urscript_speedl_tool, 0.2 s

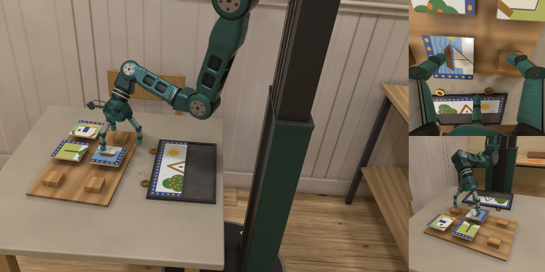R -247 772 1087, -3 100 0, 57 2 82, 125, tips 0 -71 153, 61 35 152, -61 35 153. Base. Camera 1599, 4 56 83, 100 -7 0

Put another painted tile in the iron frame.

speedl(in_tool([0.171, -0.191, 0.006, -0.06, -0.05, 0.07]), a=5)
rq_move(40)
set_thumb([0.000, 0.000, 0.000])
set_index([0.000, 0.000, 0.000])
set_middle([0.000, 0.000, 0.000])
set_base([0.000, 0.000, 0.00])
